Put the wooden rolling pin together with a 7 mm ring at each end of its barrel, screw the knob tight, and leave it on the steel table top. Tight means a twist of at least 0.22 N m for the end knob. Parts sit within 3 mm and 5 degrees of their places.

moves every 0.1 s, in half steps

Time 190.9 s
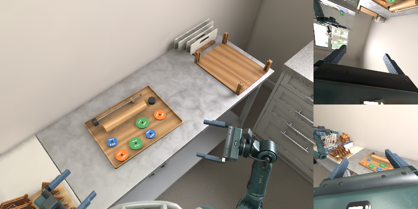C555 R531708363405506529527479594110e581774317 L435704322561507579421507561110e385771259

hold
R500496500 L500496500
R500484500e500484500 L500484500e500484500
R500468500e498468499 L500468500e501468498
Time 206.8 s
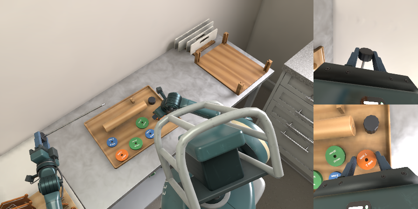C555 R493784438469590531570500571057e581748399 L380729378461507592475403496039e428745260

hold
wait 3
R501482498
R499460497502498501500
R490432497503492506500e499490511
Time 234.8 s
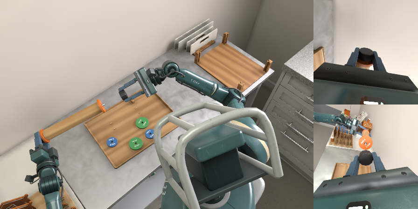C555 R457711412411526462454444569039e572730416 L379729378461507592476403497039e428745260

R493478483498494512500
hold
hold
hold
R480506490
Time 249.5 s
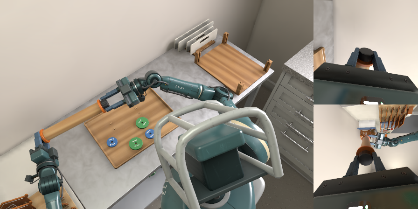C555 R440714403411523461543517411039e559728418 L380729378461507592476403497039e428744260

R500500500408522456511
R500500500482504491500
R500498500560486527500
R501498498599474545500
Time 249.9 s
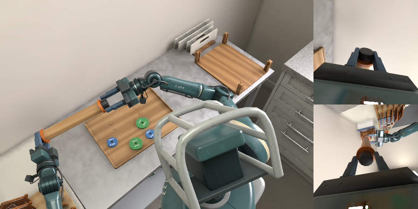C555 R440714403411523461544520412050e559727418 L380729378461507592476403497039e428744260

R501500498607472549500
R500500500607472549500
R502500501607472549500
R502500501606472548500
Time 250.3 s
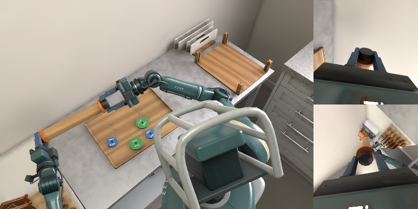C555 R440714403411523461537587467050e558729417 L379729378461507592476403497039e428744260

R500500500605474550500
R499500497607472551500
R501498498607472549500
R502498501607472549500
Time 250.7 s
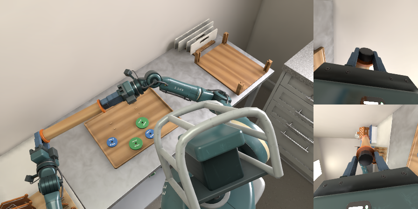C555 R440714403411523461502589547050e558731416 L379729378461507592476403497039e428744260

R500500500607472549500
R500500500607472551500
R501500498605472550500
R501500498606472548500
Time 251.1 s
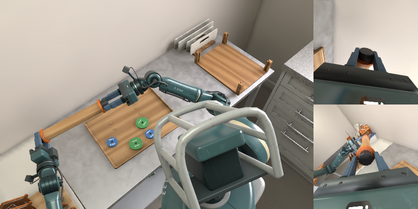C555 R440714403411522460465524590050e557733415 L379729378461507592476403497039e428744260

R500498500607474549500
R499498502607472551500
R500500500607472549500
R501500498607472549500
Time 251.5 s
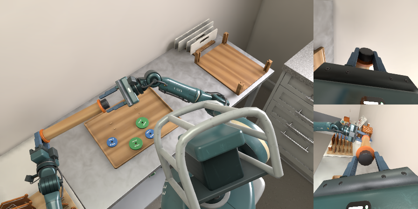C555 R440714403411523460455441567050e556734414 L379729378461507592476403497039e428744260

R501500498607472549500
R502500501607472549500
R502500501607472549500
R500500500607472549500
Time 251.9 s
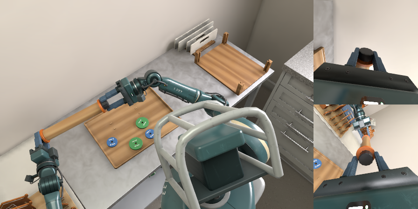C555 R440714403411523460478403492050e555735414 L380729378461507592476403497039e428744260

R500500500598474546500
R501500498561484530500
R501500498524494510500
hold
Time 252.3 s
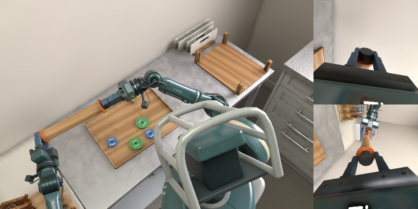C555 R440714403411523460497411455050e555735413 L380729378461507592476403497039e428744260

hold
R500500500455512479479e497504496
R500498500410522460500
R500500500394526452500
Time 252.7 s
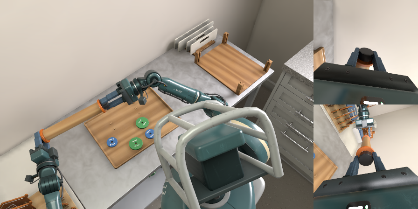C555 R440714403411523460477403496039e555735413 L379729378461507592476403497039e428744260

R500500500394528452500
R501498498393528451500
R500498500393528451500
R500498500393528451500
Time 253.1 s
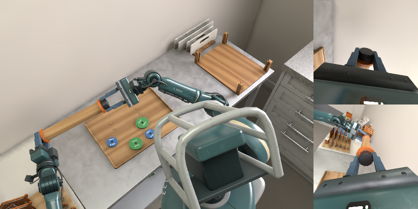C555 R440714403412522459454444569039e555734414 L379729378461507592476403497039e428744260

R500500500393530451500
R500500500393530449500
R500500500393530449500
R500500500395530450500e504500502
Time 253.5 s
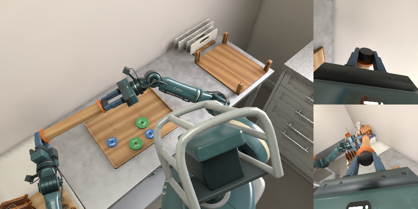C555 R440714403411522459466527590039e556733415 L380729378461507592476403497039e428744260

R502500501395530450500
R499500502395530450500
R499500502393530449500
R499502502393528449500
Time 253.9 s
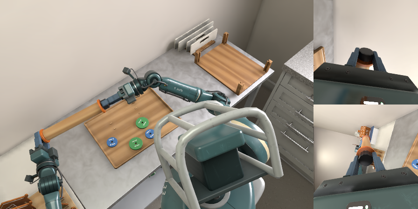C555 R440714403411521460502590543039e557733415 L380729378461507592476403497039e428744260

R502502501393528449500
R502502501394528447500
R501500498394528447500
R501502498394528447500
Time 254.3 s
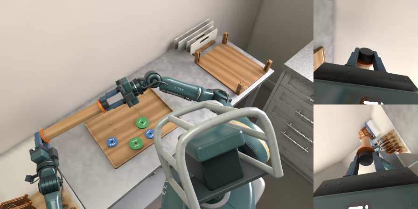C555 R439714403411522461537586464039e558731416 L380729378461507592476403497039e428744260

R501502498394528447500
R500502500393528449500
R501500498393526449500
R501500498393526449500
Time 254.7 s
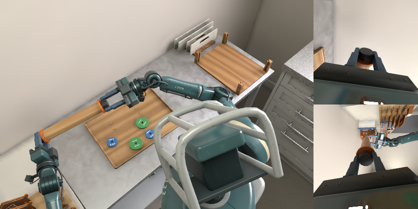C555 R439714403411523461543517411039e559728418 L379729378461507592476403497039e428744260

R501500498408522456511
R501500498480504490500
R502498501560484527500
R500498500600474545500
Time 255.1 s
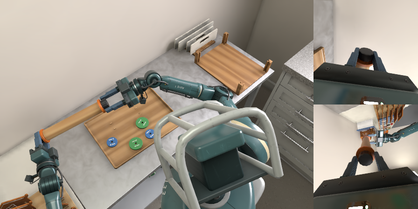C555 R440714403411523461544520413050e559727418 L379729378461507592476403497039e428745260

R500500500607472549500e492518489
R500498500607472549500
R500500500606472548500
R500498500607472549500
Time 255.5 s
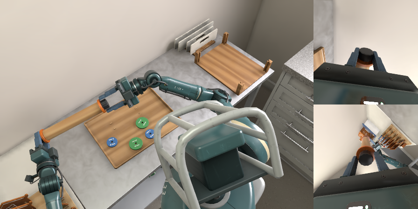C555 R439714403411523461537587467050e558730417 L380729378461507592476403497039e428744260

R502500501607472549500
R503500499607472551500
R501500498607472551500
R500498500607472549500
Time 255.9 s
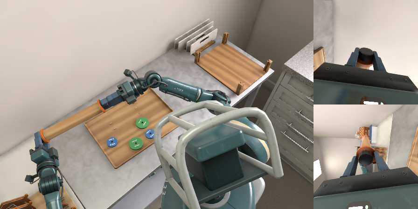C555 R440714403411522460501589546050e557732415 L380729378461507592476403497039e428744260

R500498500607472549500
R500500500607472551500
R501500498605472550500
R502500501607472549500
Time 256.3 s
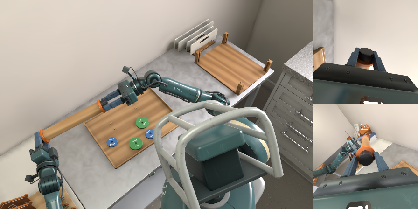C555 R440714403411522460465524591050e556734415 L380729378461507592476403497039e428744260

R500498500607474549500
R501500498607472549500
R501500498607472549500
R500500500605472550500
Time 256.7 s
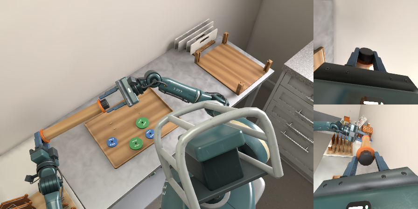C555 R440714403411523460455441567050e556734414 L379729378461507592476403497039e428744260

R500500500607472551500
R502500501607472549500
R502498501607472549500
R501498498607472549500
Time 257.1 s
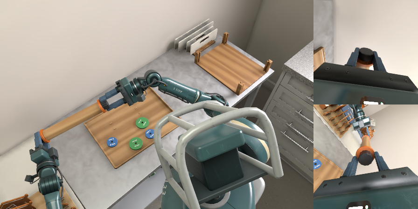C555 R440714403411523460478403492050e555735413 L380729378461507592476403497039e428744260

R501500498600474545500
R501500498562484528500
R500500500522494509500
hold
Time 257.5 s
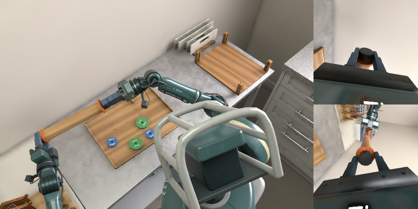C555 R440714403411524460497411455050e555735413 L380729378461507592476403497039e428744260

R500500500500500500500
hold
R501500498492502498479
R500500500456512481500
R500500500417522461500
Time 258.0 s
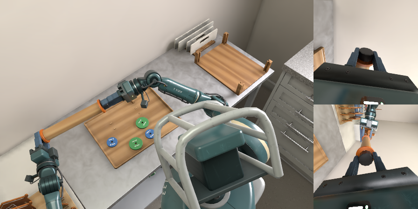C555 R440714403411523460490406468039e555735413 L379729378461507592476403497039e428744260

R502500501399526452500
R502500501393528451500e501502498
R502500501393528451500
R500500500393528451500
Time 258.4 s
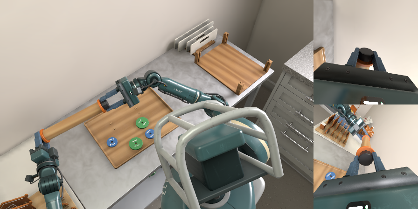C555 R440714403411522459459421546039e555735413 L380729378461507592476403497039e428744260

R500500500395528450500
R500500500395528450500
R502500501395528450500
R502500501393530449500
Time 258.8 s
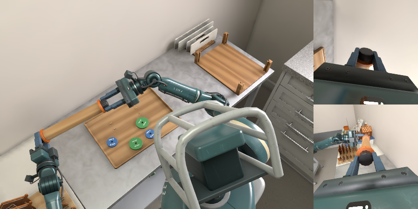C555 R440714403411522459457495590039e556734414 L380729378461507592476403497039e428744260

R501500498393530449500
R500500500395530450500
R500500500395528450500
R502500501395528450500e503496504
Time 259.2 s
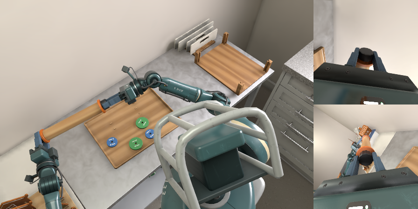C555 R439714403411521460487572568039e557733415 L379729378461507592476403497039e428744260

R502502501393530449500
R500500500393528449500
R500500500393528449500
R500500500394528447500
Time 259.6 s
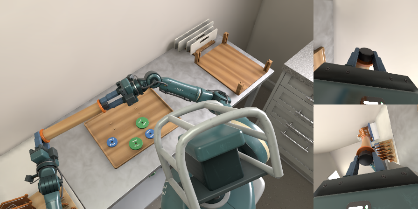C555 R439714403411521460526596494039e558732416 L380729378461507592476403497039e428744260

R500500500394528447500
R502500501394528447500
R502502501393528449500
R501500498393528449500
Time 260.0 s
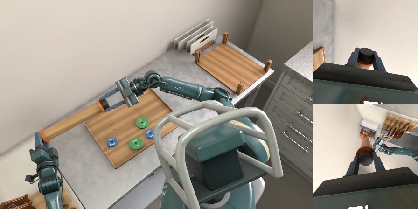C555 R439714403411522461545548425039e559729417 L380729378461507592476403497039e428745260

R501500498393528449500e500492504
R501500498408524456511
R500500500480504490500
R502498501559484526500
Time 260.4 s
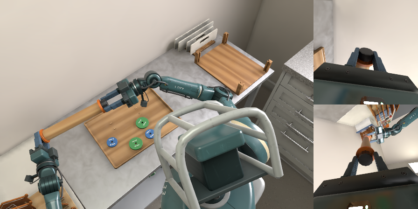C555 R439714403411523461539492408050e559728418 L379729378461507592477403497039e428744260

R500498500599474545500
R501500498606472548500
R501500498606472548500
R500500500605474550500
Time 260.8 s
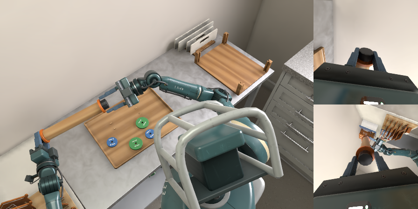C555 R440714403411523461544567440050e558730417 L379729378461507592476403497039e428745260

R500500500607472551500
R501500498606472548500
R500498500606474548500
R500500500606474548500
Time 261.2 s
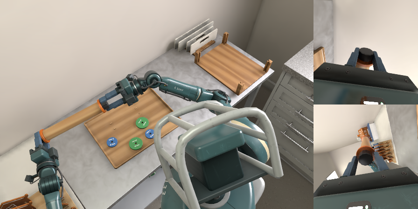C555 R439714403411523461517597516050e557732416 L379729378461507592476403497039e428745260

R503500499606472548500
R503500499607472549500
R500498500605472550500
R500500500605472550500
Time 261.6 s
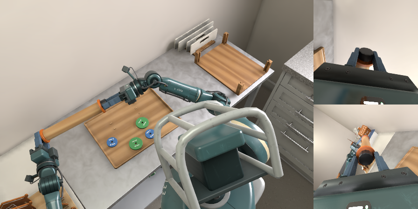C555 R440714403411522460478556580050e557733415 L380729378461507592476403497039e428745260

R500500500606472548500
R500500500606472548500
R500498500607472549500
R500500500606472548500
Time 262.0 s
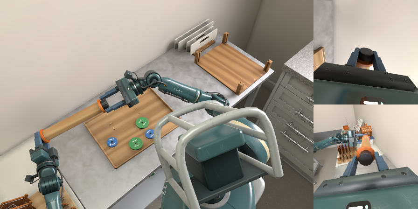C555 R439714403411522460455473585050e556734414 L379729378461507592476403497039e428745260

R501500498605472550500
R500500500607472551500
R502500501606474548500
R502498501599476545500
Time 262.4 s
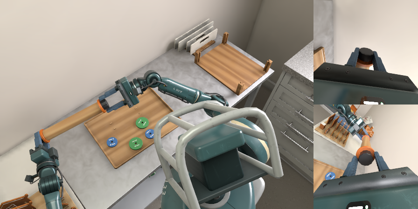C555 R439714403411523460465410527050e555735413 L379729378461507592476403497039e428745260

R501500498564484529500
R501500498
R500500500504498502500
hold
